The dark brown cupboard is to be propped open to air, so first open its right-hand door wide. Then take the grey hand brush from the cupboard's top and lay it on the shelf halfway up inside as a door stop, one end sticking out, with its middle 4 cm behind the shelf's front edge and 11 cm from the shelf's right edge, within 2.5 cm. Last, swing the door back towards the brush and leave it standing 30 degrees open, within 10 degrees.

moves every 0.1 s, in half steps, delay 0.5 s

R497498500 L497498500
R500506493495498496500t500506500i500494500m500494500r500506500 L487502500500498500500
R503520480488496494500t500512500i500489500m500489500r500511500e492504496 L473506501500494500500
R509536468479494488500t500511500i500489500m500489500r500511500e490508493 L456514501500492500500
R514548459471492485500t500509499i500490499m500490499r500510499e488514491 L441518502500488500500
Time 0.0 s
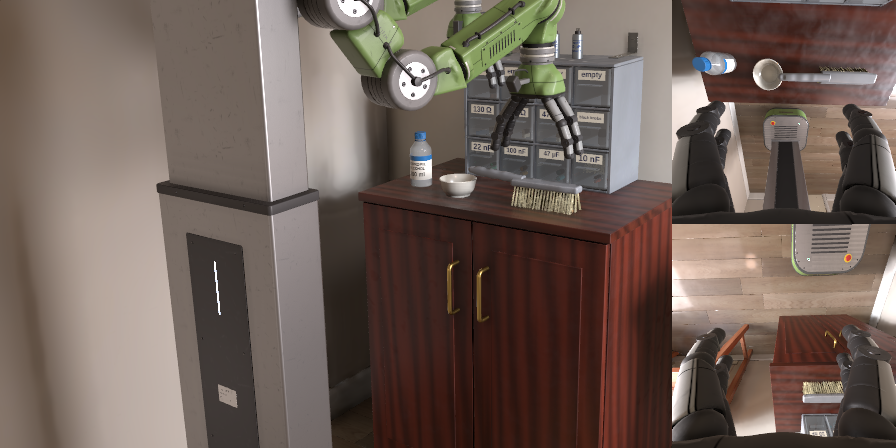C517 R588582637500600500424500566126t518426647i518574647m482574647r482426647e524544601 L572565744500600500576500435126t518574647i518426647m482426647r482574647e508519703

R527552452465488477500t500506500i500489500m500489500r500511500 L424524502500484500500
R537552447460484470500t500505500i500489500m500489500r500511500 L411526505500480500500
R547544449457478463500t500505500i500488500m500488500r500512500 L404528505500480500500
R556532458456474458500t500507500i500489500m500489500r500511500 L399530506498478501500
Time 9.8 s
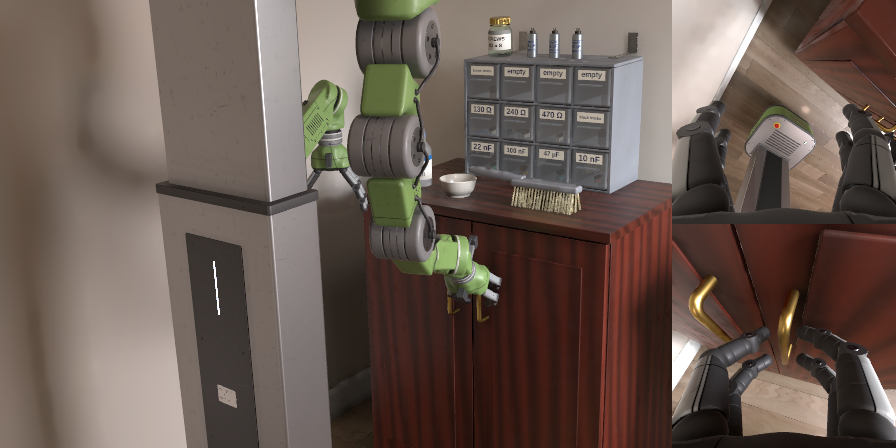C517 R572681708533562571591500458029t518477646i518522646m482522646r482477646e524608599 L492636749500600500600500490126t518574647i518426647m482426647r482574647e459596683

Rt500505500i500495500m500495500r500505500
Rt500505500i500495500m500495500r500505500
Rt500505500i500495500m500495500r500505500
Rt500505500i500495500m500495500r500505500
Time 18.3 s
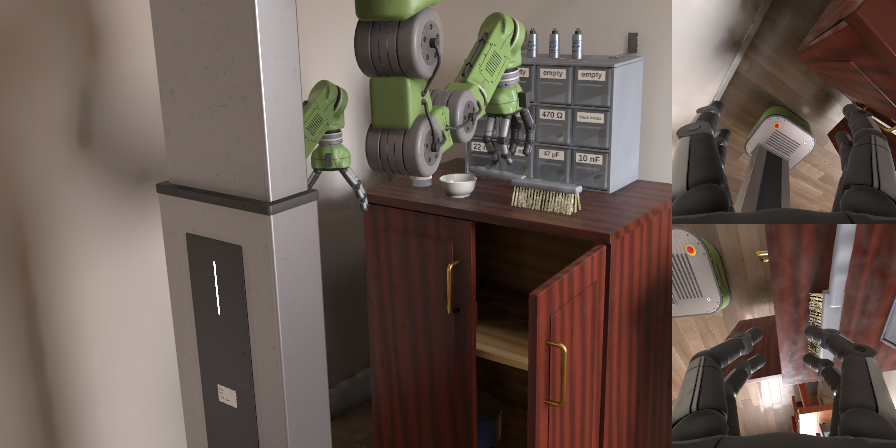C517 R587599711511599504569490572046t518469646i518531647m482531646r482469647e547563647 L492636750500600500600500490126t518574647i518426647m482426647r482574647e459596683

R490512553500498497500
R493512540
R496510531
R499508518
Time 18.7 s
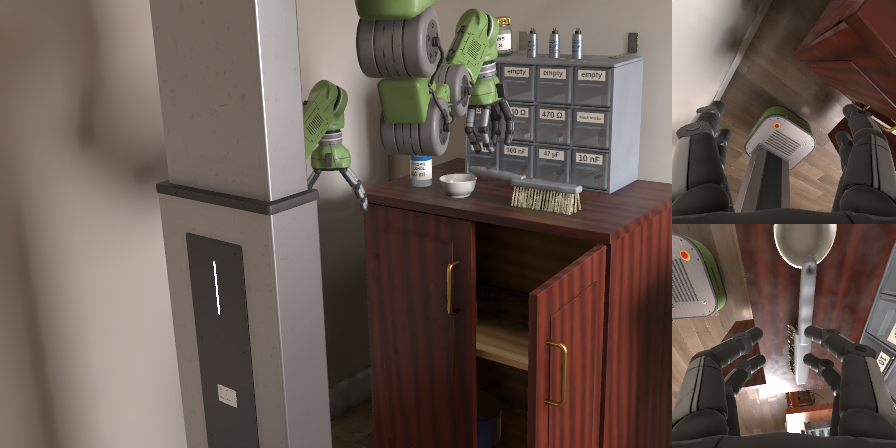C517 R582599731514599500567491574046t518469646i518531647m482531646r482469647e547556663 L492636750500600500600500490126t518574647i518426647m482426647r482574647e459596683

hold
hold
R502498496
hold
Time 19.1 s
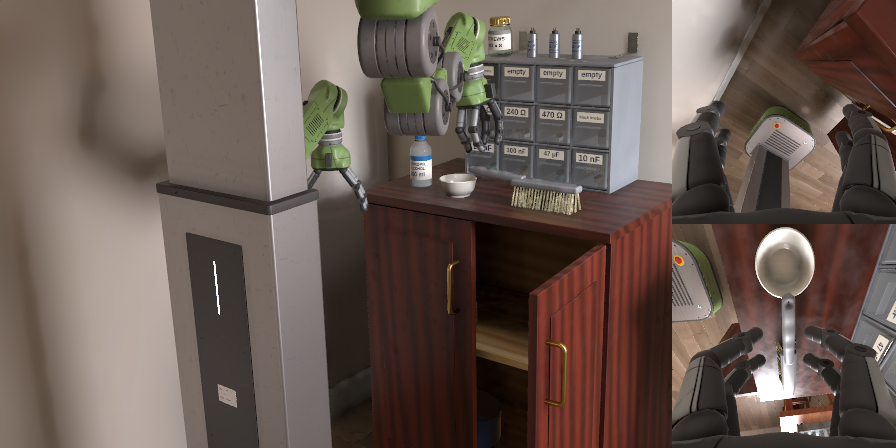C517 R579602743516599499566490575046t518469646i518531647m482531646r482469647e546552671 L492636750500600500600500490126t518574647i518426647m482426647r482574647e459596683

R504506495
R508520491
R512536489500502500500
R514548489e506536495
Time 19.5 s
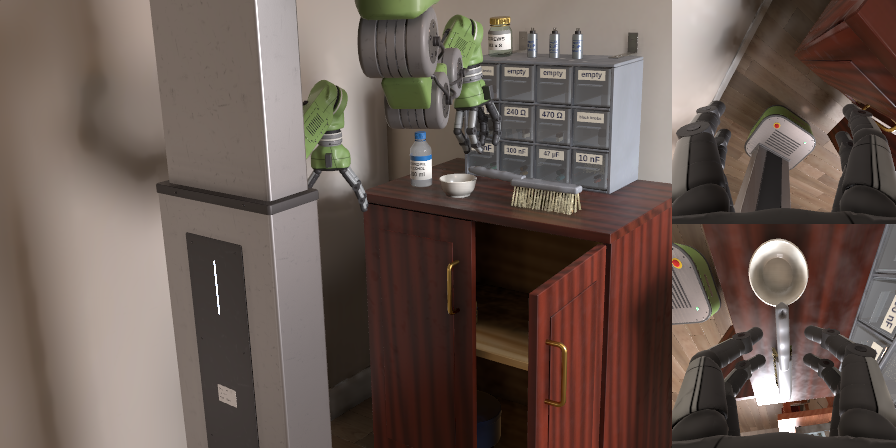C517 R579603745516599500566490575046t518469646i518531647m482531646r482469647e547552672 L492636750500600500600500490126t518574647i518426647m482426647r482574647e459596683

R513550490
R510544493
R506532495
R502526496
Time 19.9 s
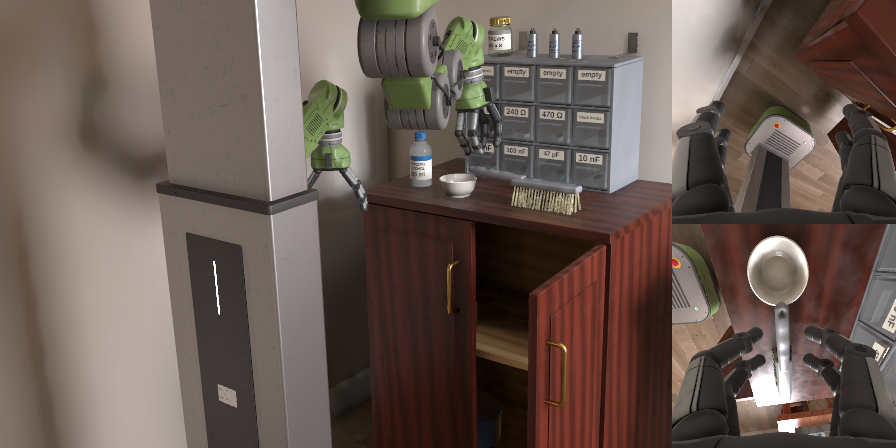C517 R580605744516599500566490574046t518469646i518531647m482531646r482469647e547554671 L492636750500600500600500490126t518574647i518426647m482426647r482574647e459596683

R502516496
hold
hold
R499498498
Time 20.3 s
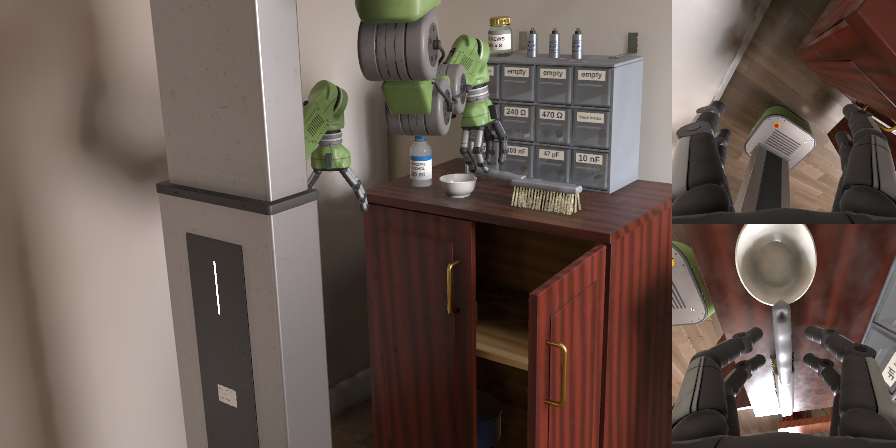C517 R583615743516599499567490574046t518469646i518531647m482531646r482469647e548560670 L492636749500600500600500490126t518574647i518426647m482426647r482574647e459597683

hold
hold
Rt500504500i500495500m500495500r500505500
hold
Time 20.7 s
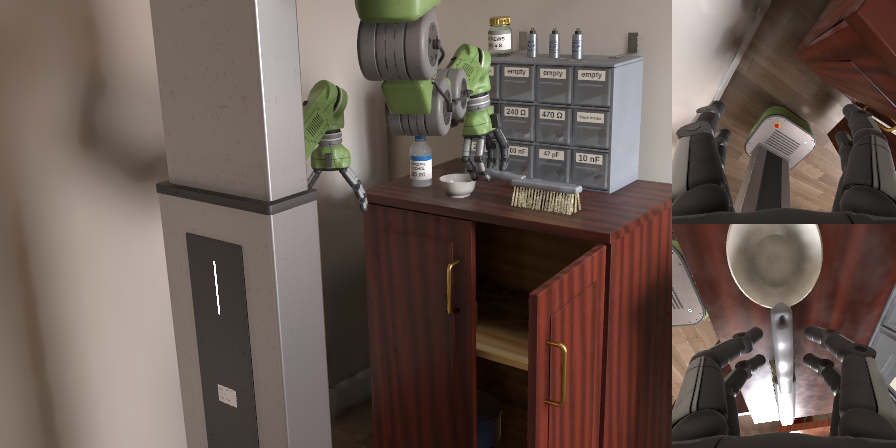C517 R583618743516599499566490574046t518469646i518531647m482531646r482469647e548561670 L492636750500600500600500490126t518574647i518426647m482426647r482574647e459597683

Rt500504500i500495500r500505500
Rt500504500i500495500m500496500r500505500
Rt500504500i500495500m500496500r500505500
Rt500504500i500495500m500496500r500505500
Rt500504500i500495500m500496500r500505500
Rt500504500i500495500m500496500r500505500
Rt500504500i500495500m500496500r500505500
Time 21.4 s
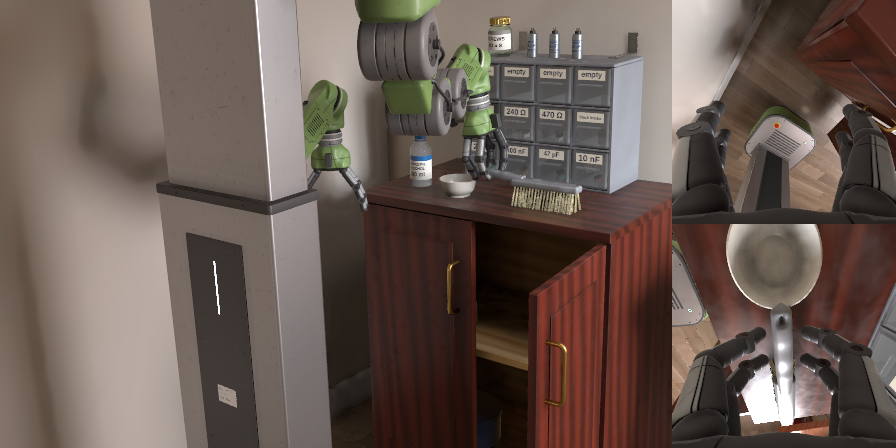C517 R583618743516599499566490574036t518474646i518526647m482527646r482474647e548561670 L492636750500600500600500490126t518574647i518426647m482426647r482574647e459597683

Rt500504500i500495500m500496500r500505500
Rt500504500i500498500m500496500r500505500
Rt500499500i500500499m500499500r500500499
Rt500511496i500482493m500484494r500517493
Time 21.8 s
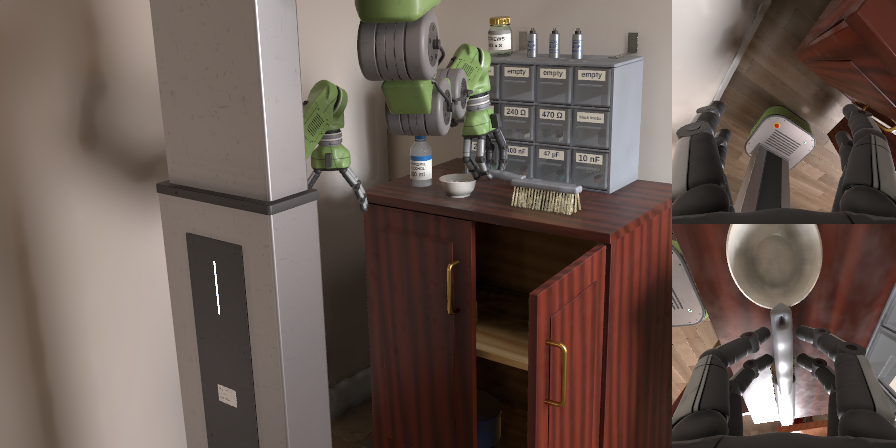C517 R583618743516599499566490574025t518479646i518520647m482522646r482480647e548561670 L492636750500600500600500490126t518574647i518426647m482426647r482574647e459597683

Rt500522489i500466482m500469484r500532483
Rt500530484i500457473m500460475r500542473
Rt500529484i500459473
R500492497
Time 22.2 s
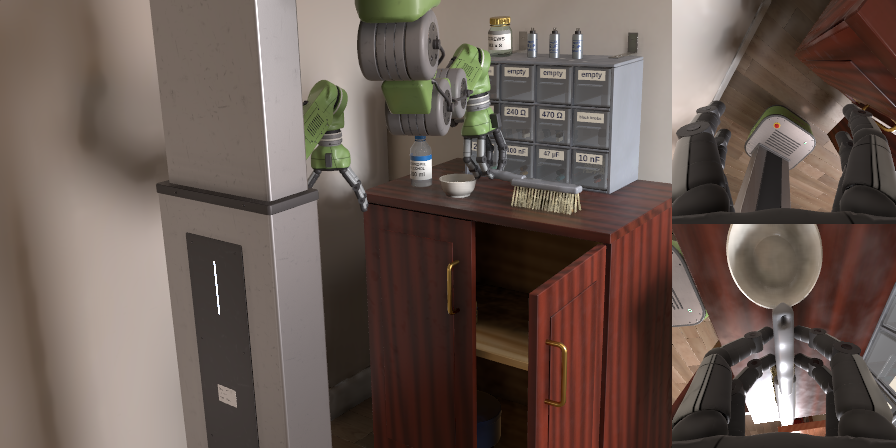C517 R583618743516599499567490574019t518482647i518518647m482519647r482483647e548561670 L492636749500600500600500490126t518574647i518426647m482426647r482574647e459597683

R499484496
R499474496i500459474
R499466496
R500460497
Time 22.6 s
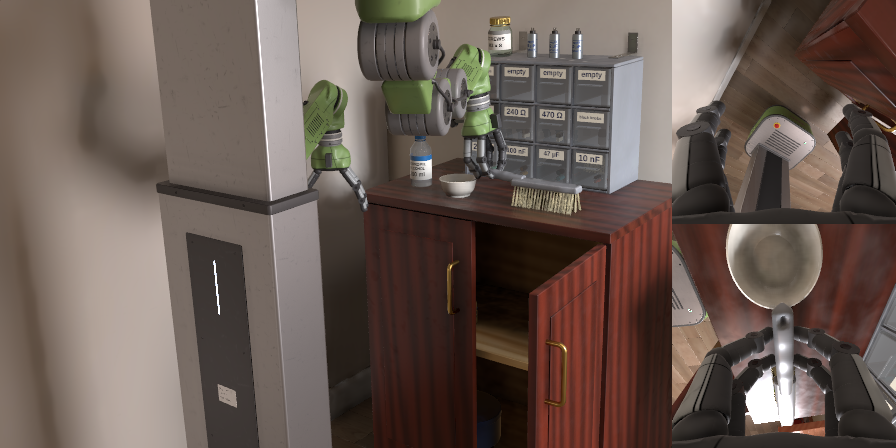C517 R583619743515599499567490574015t518484646i518515646m482516645r482485646e548561670 L492636750500600500600500490126t518574647i518426647m482426647r482574647e459597683

R500458497
R499462496498500497500
R499470496
R498480497
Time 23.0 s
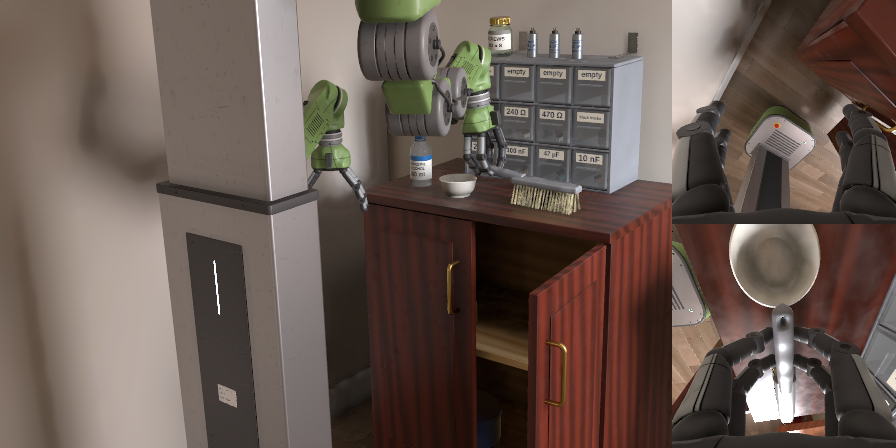C517 R583615743515599500566490574015t518484645i518515646m482516645r482485646e548560670 L492636750500600500600500490126t518574647i518426647m482426647r482574647e459597683

hold
hold
hold
hold
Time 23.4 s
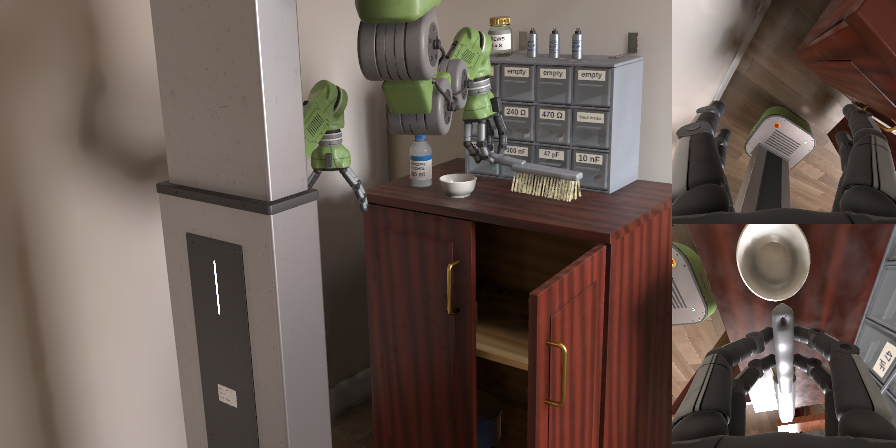C517 R583608743516599500566490574015t518484645i518515646m482516645r482485646e548556670 L492636750500600500600500490126t518574647i518426647m482426647r482574647e459597683

hold
R501496494
hold
hold
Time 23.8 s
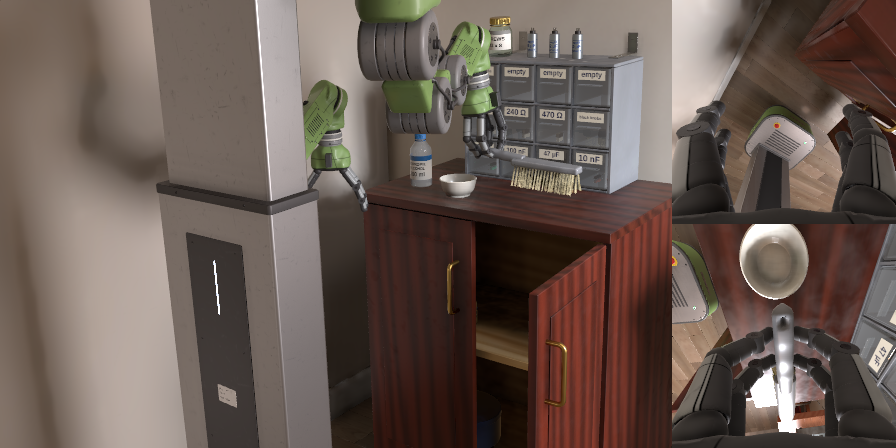C517 R583606743516599499566490574015t518484645i518515646m482516645r482485646e548555670 L492636750500600500600500490126t518574647i518426647m482426647r482574647e459597683

hold
R492498483
R484498469
R478498454499498498500
R473498445
R468500434497498500500
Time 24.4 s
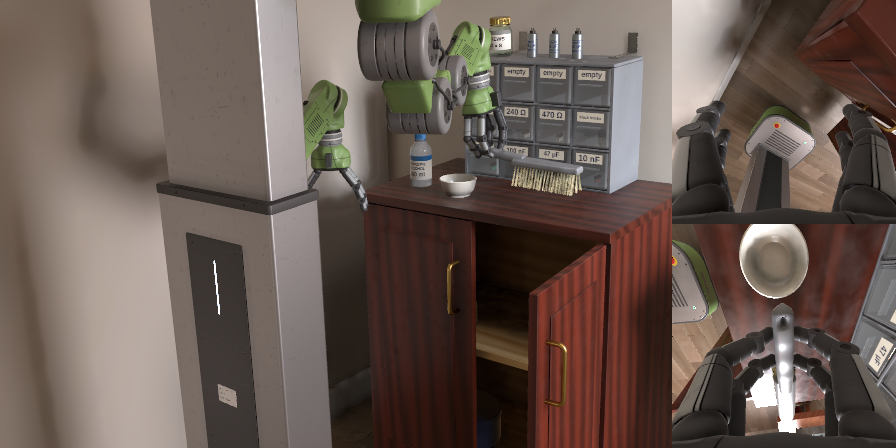C517 R583606742516599499566490574015t518484645i518515646m482516645r482485646e548555670 L492636750500600500600500490126t518574647i518426647m482426647r482574647e459597683

R461500425494498499500e474534439
R455500414494496499500e470536430
R450504405
R450514400496494501500
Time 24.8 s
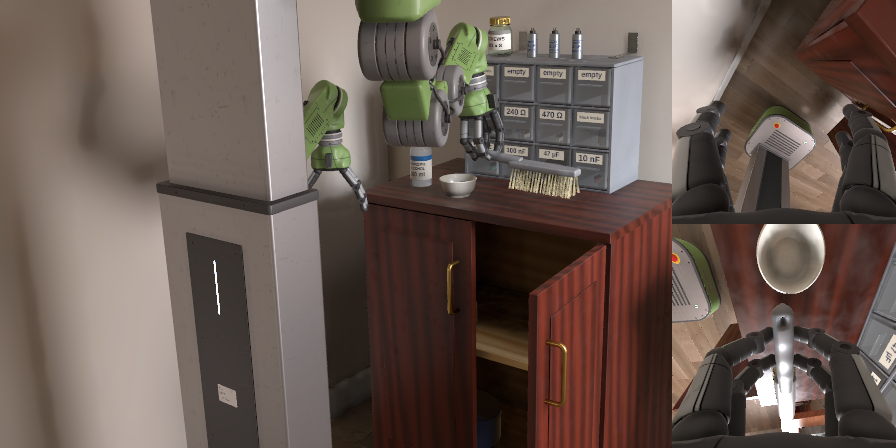C517 R579606735516599500566489575015t518484645i518515646m482516645r482485646e545561662 L492636750500600500600500490126t518574647i518426647m482426647r482574647e459597683

R452526401496490501500 L499498496500498500500
R460548407496486501500
R468570419496482501500 L499498498500500500500
R479590436493480500500e481568434 L500500500e501498502
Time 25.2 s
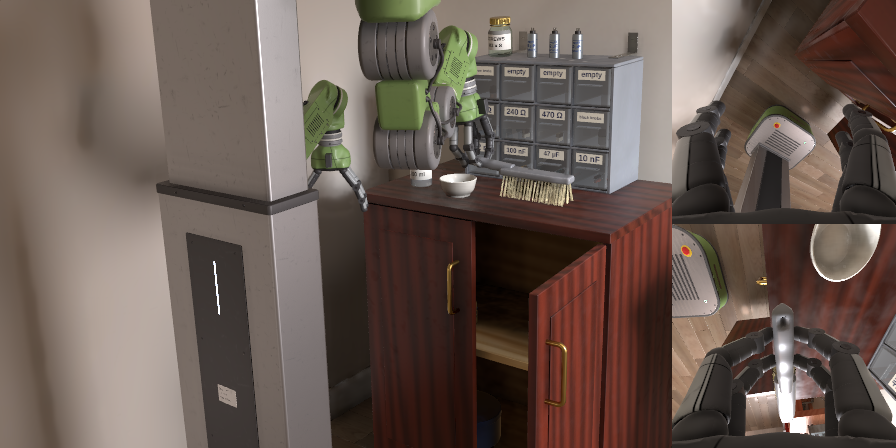C517 R570607717516599500564490576015t518484645i518515646m482516645r482485646e538568647 L492636750500600500600500490126t518574647i518426647m482426647r482574647e459596683

R488600451494478499500e492540473 Le500494500
R496608465496476501500
R501608469500474500500
R505610471500472500500
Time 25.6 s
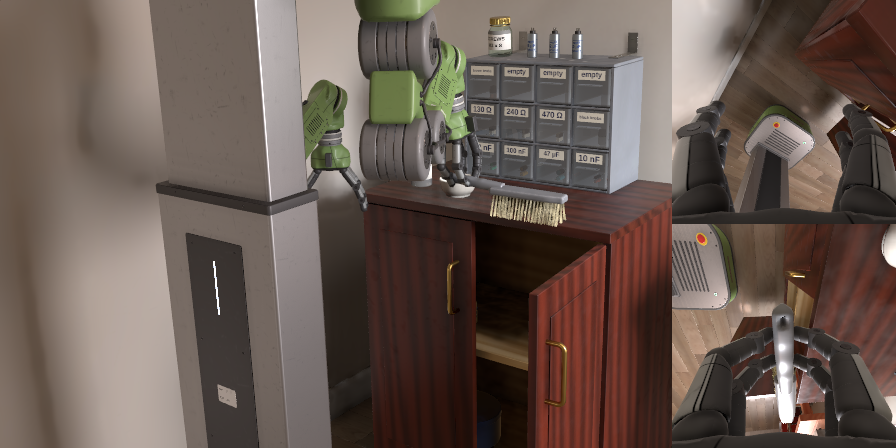C517 R562616699515599501556491582015t518484645i518515646m482516645r482485646e532578627 L492636749500600500600500491126t518574647i518426647m482426647r482574647e459596684

R511606474500470497500
R518604477500466497500
R525602476500464497500
R532592479502462499500
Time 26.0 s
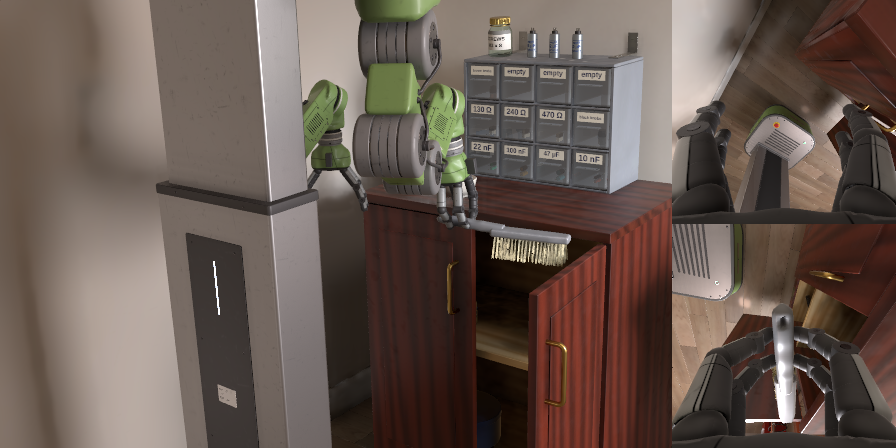C517 R560639691514599501541493591015t518484645i518515646m482516645r482485646e529588617 L492636749500600500600500491126t518574647i518426647m482426647r482574647e459596683

R535580483503460498500
R539572485503460498500
R542566486502460496500
R543560487502460496500
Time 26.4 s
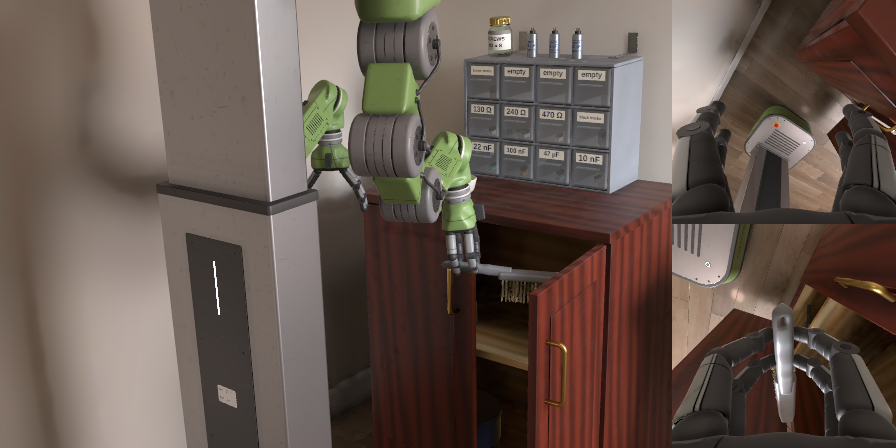C517 R564662686513599504518494598015t518484645i518515646m482516645r482485646e528597611 L492636749500600500600500491126t518574647i518426647m482426647r482574647e459596683

R544556489502460496500
R545556493503462498500i500460475r500541473
R549556498503464498500
R554552505503468498500
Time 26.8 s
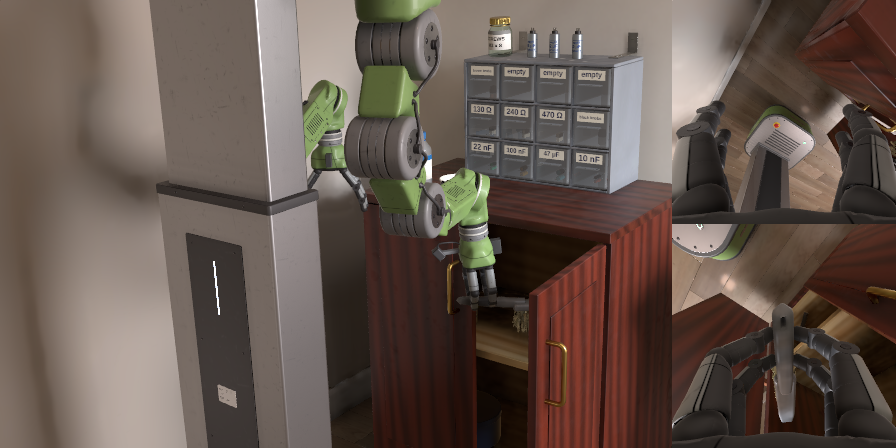C517 R572678683510599509489493599015t518484645i518515646m482516645r482485646e529603610 L492636749500600500600500491126t518574647i518426647m482426647r482574647e459596683

R557548512502472496500
R556540521502478496500
R553534527502484496500 L499498498
R546528528503490498500
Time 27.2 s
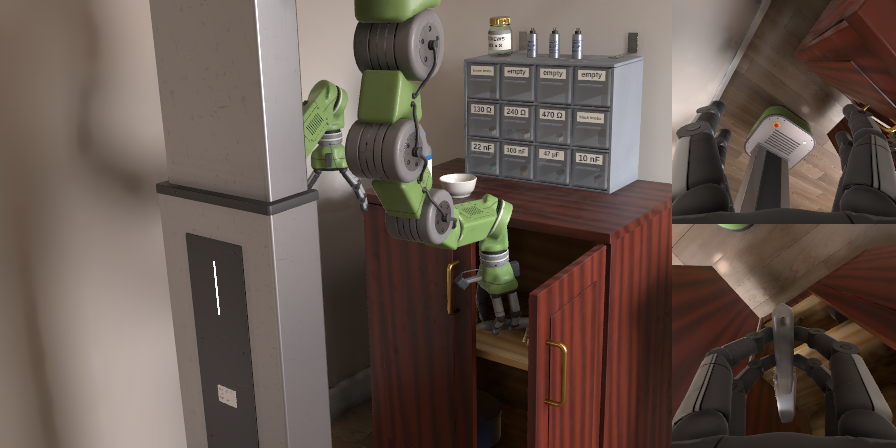C517 R581691681508599512462491592015t518484645i518515646m482516645r482485646e534605614 L492636749500600500600500491126t518574647i518426647m482426647r482574647e459596683

R537526522502492499500
R528522517
R518520511
R509516506e515498514
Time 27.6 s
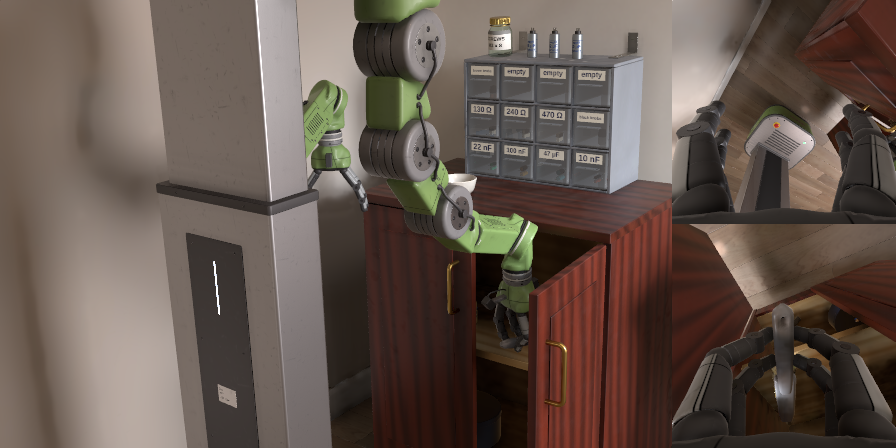C517 R593701685506599514447491584015t518484645i518515646m482516645r482485646e544605624 L492636749500600500600500491126t518574647i518426647m482426647r482574647e459596683

R505510504
hold
R500500500
R499500498502500499500
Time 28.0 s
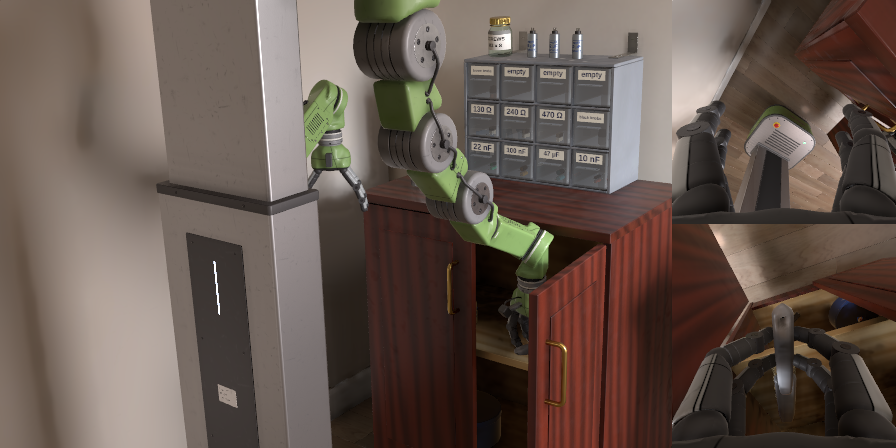C517 R599707689505599514444491582015t518484645i518515646m482516645r482485646e553601633 L492636749500600500600500491126t518574647i518426647m482426647r482574647e459596683

hold
hold
R499500498t500522490i500468484m500469484r500533482
Rt500508497i500488496m500489496r500512495
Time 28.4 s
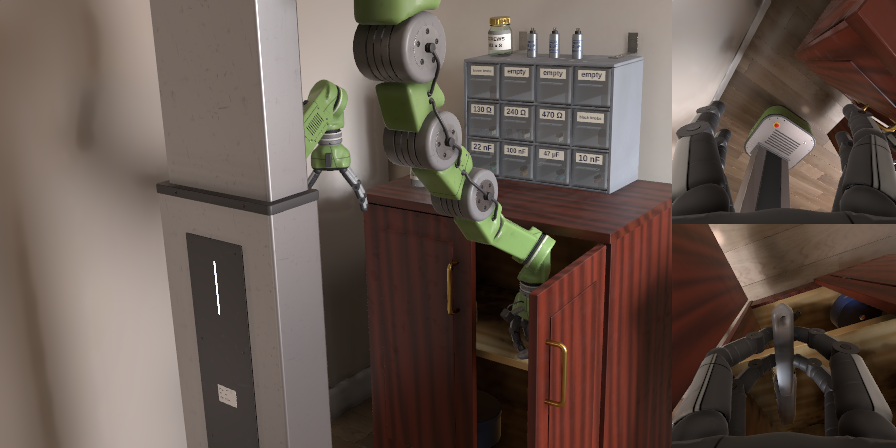C517 R600709690506599515444491582015t518484645i518515646m482516645r482485646e554602634 L492636749500600500600500491126t518574647i518426647m482426647r482574647e459596683

Rt500499500i500500501m500500501r500499500
R499500498501500502500t500499500i500501500m500501500
Rt500499500i500501500m500501500r500499500
R500500497t500499499i500501499m500501499r500499499
Rt500494500i500507500m500505500r500493500
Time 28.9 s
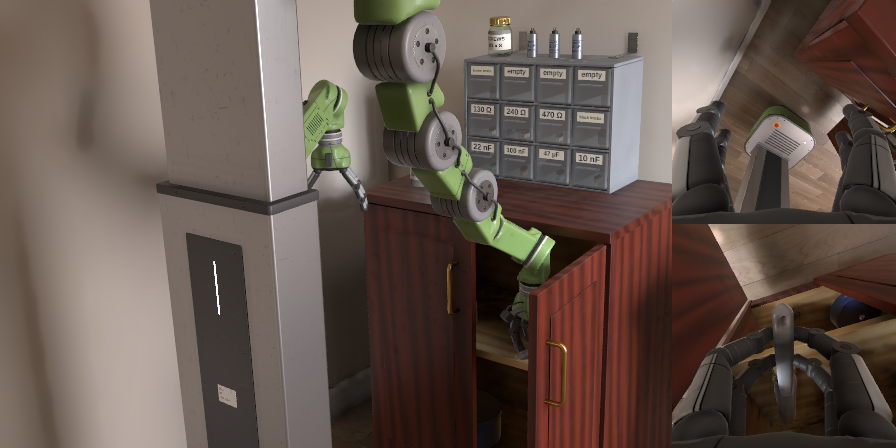C517 R600709690506599515444491582015t518484646i518515646m482516645r482485646e554602634 L492636749500600500600500491126t518574647i518426647m482426647r482574647e459596683

Rt500488500i500514499m500512500r500486500
Rt500490501i500511500r500489501
Rt500495500m500506500
R497496500t500499500
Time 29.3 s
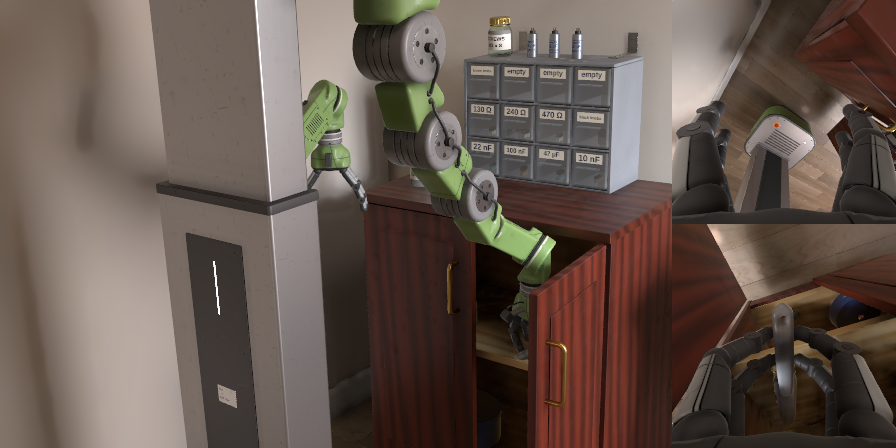C517 R600709690505599516444490582020t518481646i518518647m482519646r482482646e554602634 L492636749500600500600500491126t518574647i518426647m482426647r482574647e459596683

R492490493
R485480486
R478466477
R474452472498498501500e453520451
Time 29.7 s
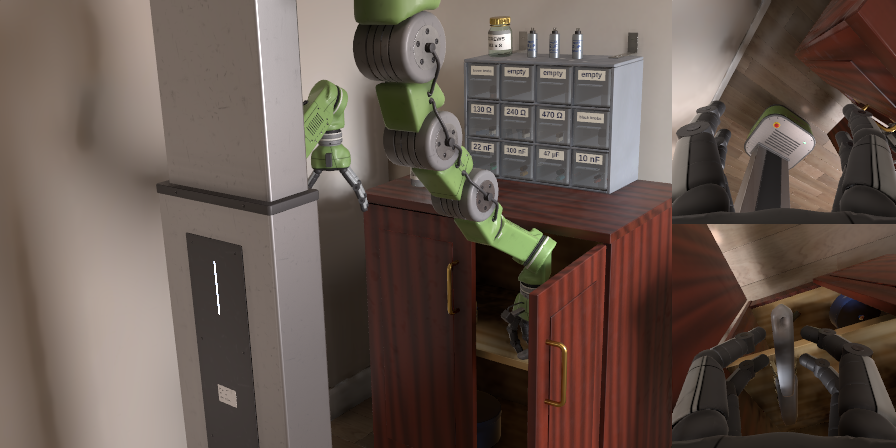C517 R600709689505599516444490582043t518470646i518529646m482529646r482471647e554602634 L492636749500600500600500491126t518574647i518426647m482426647r482574647e459596683

R475438464495496504500e455514451
R479424458491492504500e466506458
R483410455488490507500
R487404452487488510500
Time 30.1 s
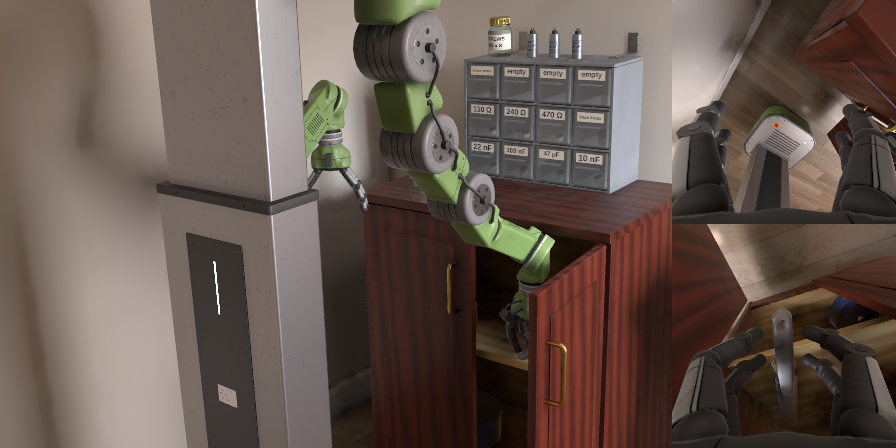C517 R598706688505599516444490582044t518470646i518530646m482530646r482470647e549604628 L492636749500600500600500491126t518574647i518426647m482426647r482574647e459596683

R490400450487488510500
R489400448486488511500
R487400450484488509500
R490400450484488509500
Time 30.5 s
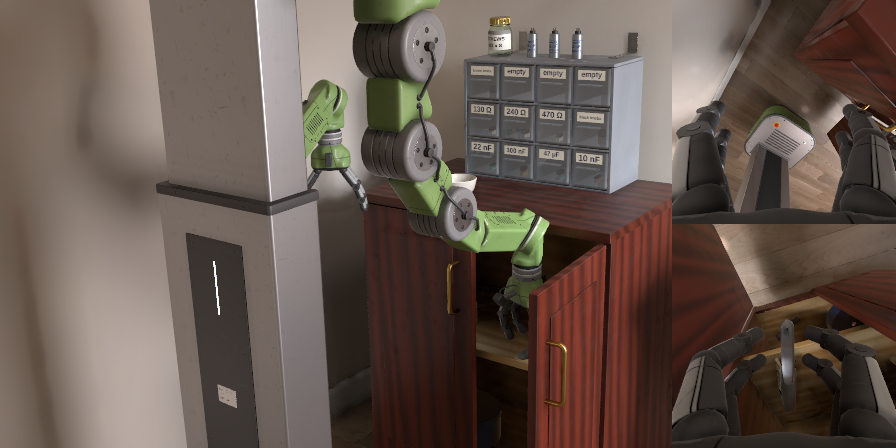C517 R593692680503599512441492580044t518470646i518530646m482530646r482470647e540606618 L492636749500600500600500491126t518574647i518426647m482426647r482574647e459595683

R490400447486486511500
R495402444486486511500
R502406436486488511500
R510414430486488508500
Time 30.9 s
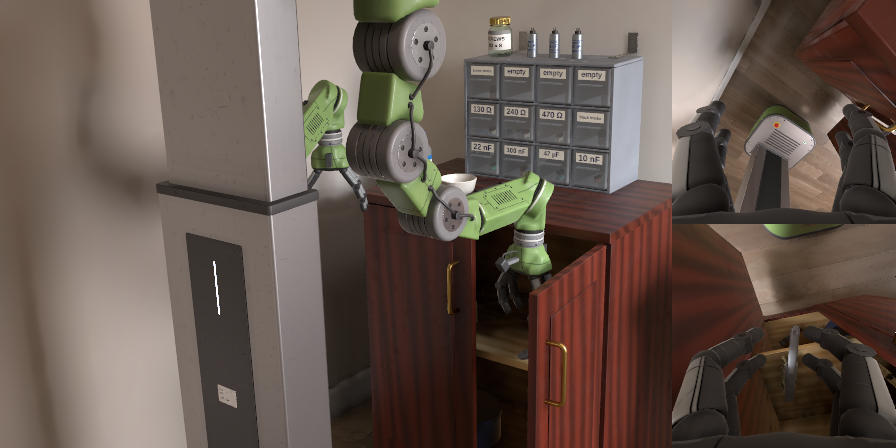C517 R590671669496600503435495575044t518470646i518530646m482530646r482470647e537602614 L492636749500600500600500491126t518574647i518426647m482426647r482574647e459596683

R524426422488488507500
R533440417489490508500
R537456417490492507500
R538476421491492504500e512468493 Le500502500
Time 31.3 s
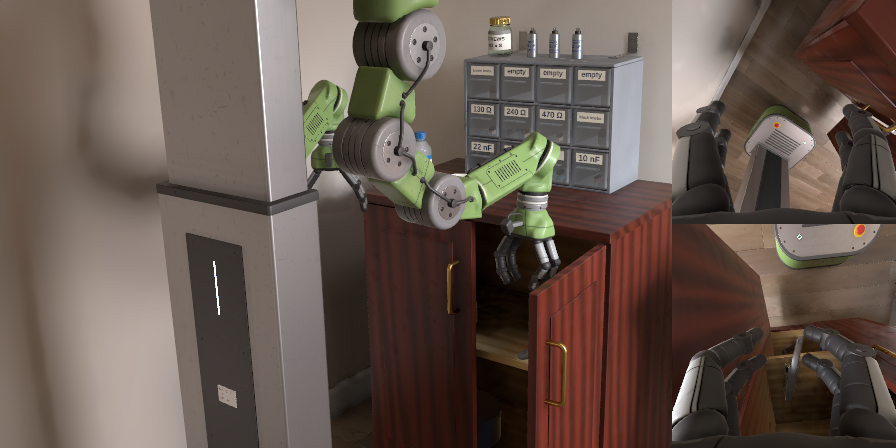C517 R588651658490599493428498569044t518470646i518530646m482530646r482470647e537594612 L492636749500600500600500491126t518574647i518426647m482426647r482574647e459596683

R529510438494494502500e508492494
R517540460496496501500e505512496
R509552478e503522498
R504546492e502518499 Le501500502
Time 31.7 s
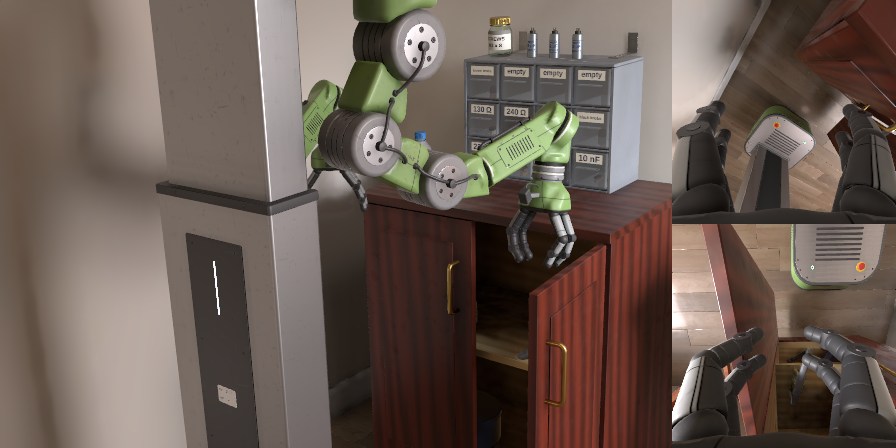C517 R593636642486598485423499564044t518470646i518530646m482530646r482470647e538586610 L492636749500600500600500491126t518574647i518426647m482426647r482574647e459596683

R500536500
R498526501
R499514498
hold
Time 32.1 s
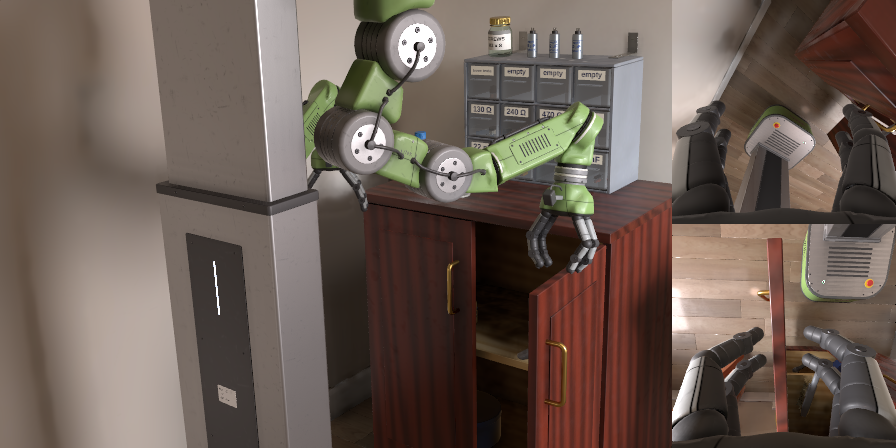C517 R599640630485597481421500561044t518470646i518530646m482530646r482470647e539586609 L492636749500600500600500491126t518574647i518426647m482426647r482574647e459596684

hold
hold
hold
hold
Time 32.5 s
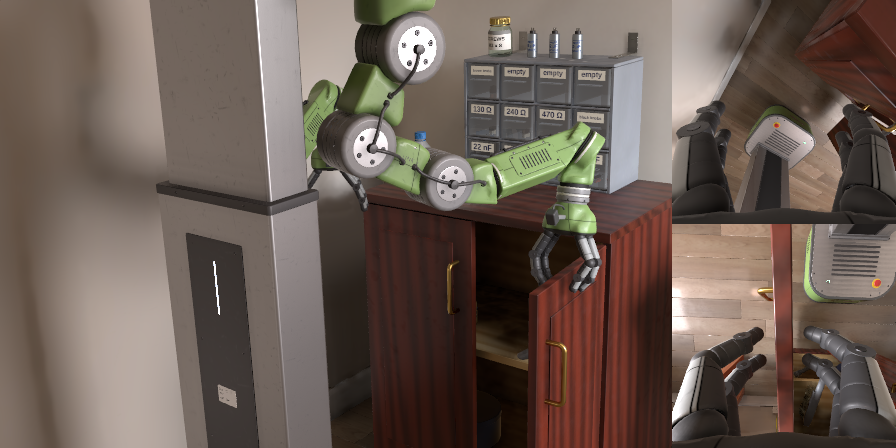C517 R599647630485597480421500561044t518470646i518530646m482530646r482470647e539589608 L492636749500600500600500491126t518574647i518426647m482426647r482574647e459596684

R497498502
hold
R498500501
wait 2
Rt500502501i500498501m500498501r500503500
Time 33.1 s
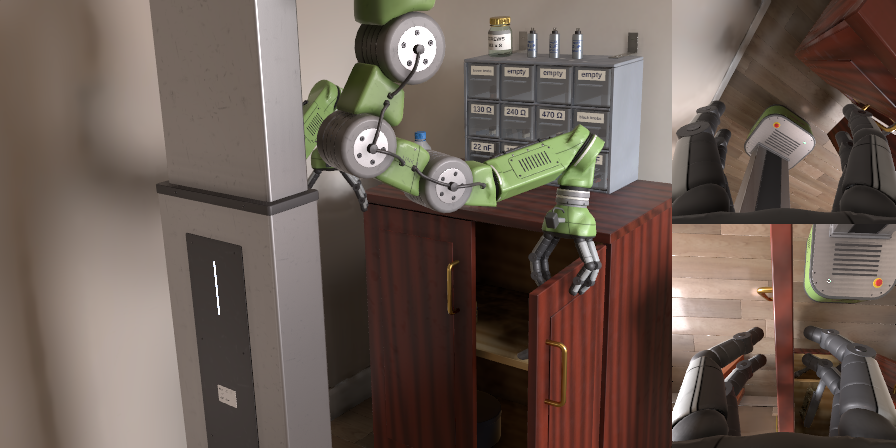C517 R599647630485597480421500561044t518470646i518530646m482530646r482470647e539589608 L492636749500600500600500491126t518574647i518426647m482426647r482574647e459596684

Rt500504501i500495501m500496501r500506500
Rt500504500i500495500m500496500
Rt500506500i500494500m500494500r500506500
Rt500506500i500494500m500494500r500506500
Rt500505500i500494500m500495500r500506500
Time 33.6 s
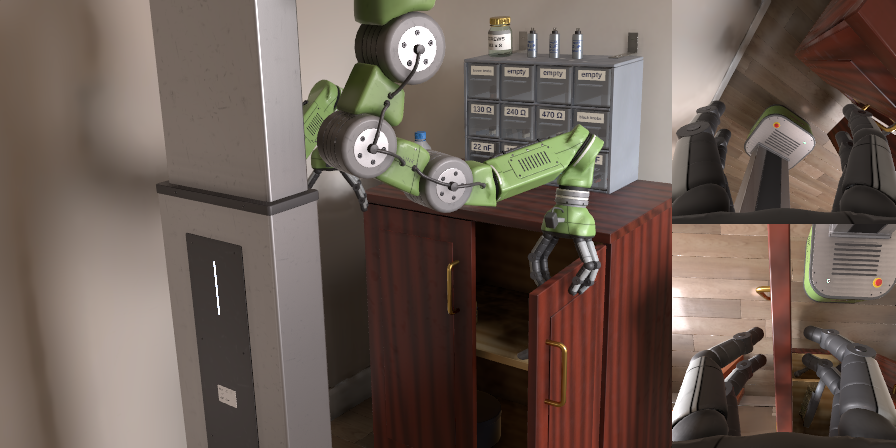C517 R599648631485597480421500561043t518471646i518530647m482529646r482470647e539589609 L492636749500600500600500491126t518574647i518426647m482426647r482574647e459596684

Rt500505500i500494500m500494500r500506500
Rt500505500i500494500m500494500r500506500
Rt500505500i500494500m500495500r500506500
Rt500505500i500494500m500494500r500501500
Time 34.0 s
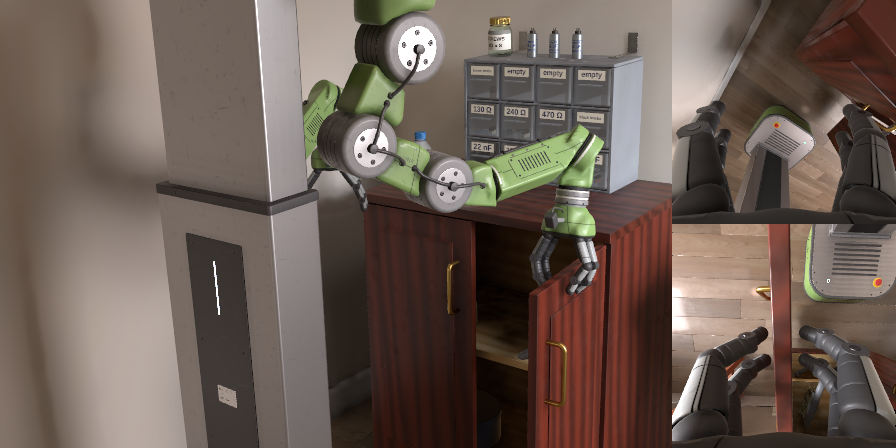C517 R599648631485597480421500561029t518478647i518523647m482523647r482478647e539589609 L492636749500600500600500491126t518574647i518426647m482426647r482574647e459596684

Rt500505500i500498500m500494500
Rt500506498i500490496m500491497r500511496
Rt500518491i500474486m500476487r500528486
Rt500528484i500461475m500462476r500540475
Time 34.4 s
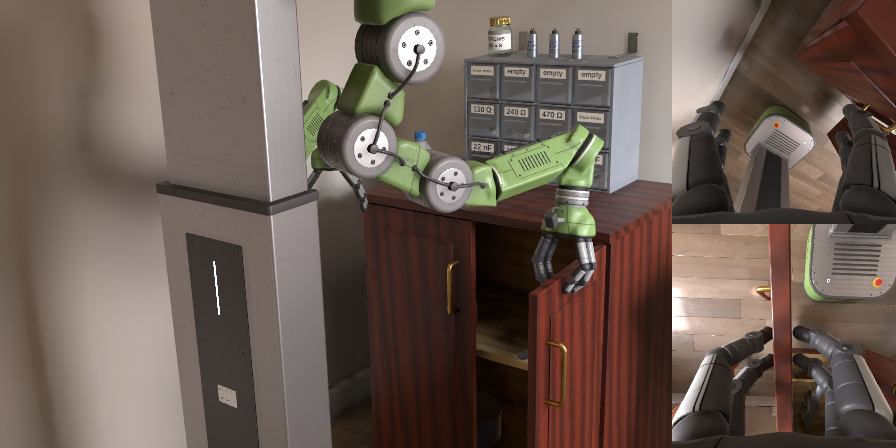C517 R599648631485597480421500561017t518484647i518517647m482517647r482484647e539589609 L492636749500600500600500491126t518574647i518426647m482426647r482574647e459596684

Rt500530481i500458471m500459472r500542471
R494496502500504500500t500529482i500458472m500460473r500541472
R489496508500508500500r500541473
R482496513500512500500t500528483
R479496518500516500500
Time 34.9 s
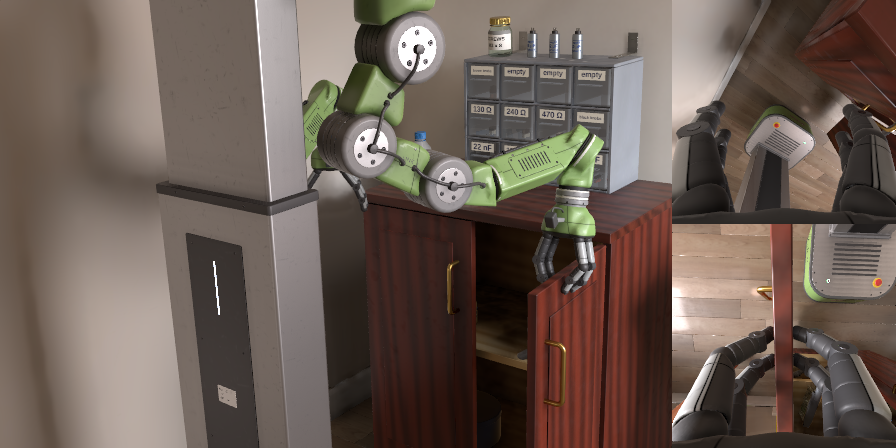C517 R599648631485597480421500561012t518486647i518514647m482514646r482486646e539589609 L492636749500600500600500491126t518574647i518426647m482426647r482574647e459596684

R475496524500520500500
R470496530500524500500
R468496537500528500500
R467496543500532500500
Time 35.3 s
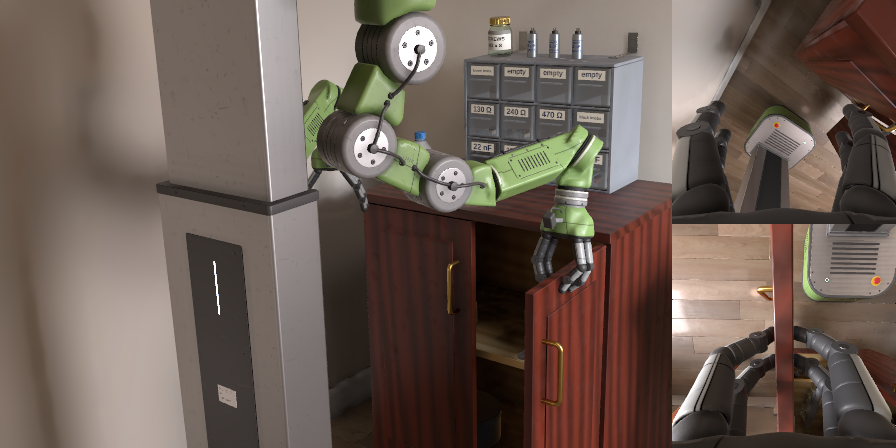C517 R598648632484597481423500564011t518487646i518514646m482514646r482487646e538588608 L492636749500600500600500491126t518574647i518426647m482426647r482574647e459596684

R467496550500536500500
R468496554500536500500
R472496556500538500500
R476496558501538502500
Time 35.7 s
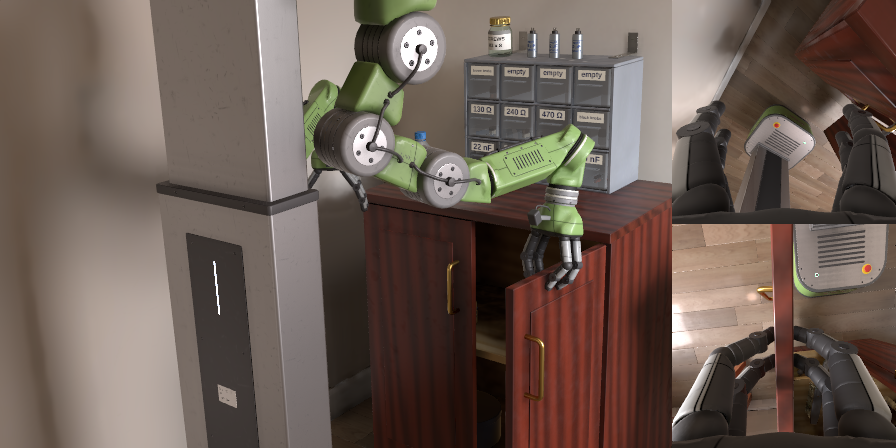C517 R592648638481597484434500575011t518487646i518514646m482514646r482487646e537586609 L492636749500600500600500491126t518574647i518426647m482426647r482574647e459596684

R481496557503536500500
R485496556502534499500
R490494553500532500500
R493496550500530500500
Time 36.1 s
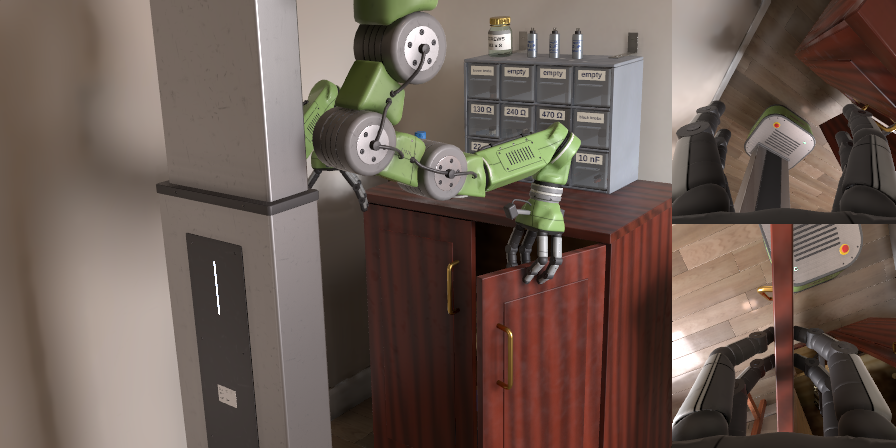C517 R586648649478597489455500589011t518487646i518514646m482514646r482487646e537583611 L492636749500600500600500491126t518574647i518426647m482426647r482574647e459596684

R495496544500528500500
R497494540501524502500
R498494534501520502500
R499496531502518499500
